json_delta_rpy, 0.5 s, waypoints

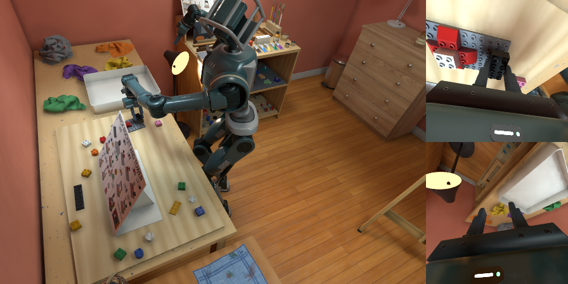R 309 -413 288, 47 -12 -88, 25 97 0, 50. L 497 36 54, -13 19 -97, -85 -53 1, 31. Base. Camera 201 1192 1037, -8 -70 -71, -100 3 7

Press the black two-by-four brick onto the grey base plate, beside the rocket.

{"right": {"position": {"x": 0.0, "y": -0.1, "z": -0.1}}, "left": {"position": {"x": -1.1, "y": 0.9, "z": -4.6}, "grip": 0.01}, "base": {"forward": -0.1, "left": 0.1, "turn_left": 0.0}}
